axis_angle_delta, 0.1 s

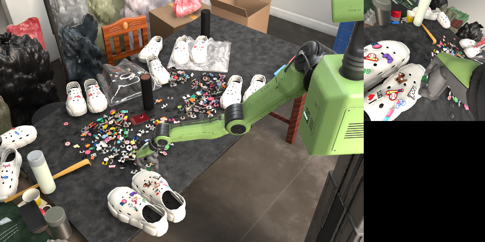R 613 -282 108, -14 11 -98, 88 -45 -17, 8, tips 17 30 107, 18 62 108, 6 43 69, -10 41 61. Camera 497 752 1301, -2 -74 -67, -100 5 -3

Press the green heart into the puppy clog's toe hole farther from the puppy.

position: -0.1 0.0 -0.1; rotation: -0.41 -0.43 -0.80 0.3; gripper: 0.4; thumb: 0.0 0.2 -0.2; index: 0.0 -0.2 -0.1; middle: 0.0 0.0 0.0; ring: 0.0 0.0 0.0
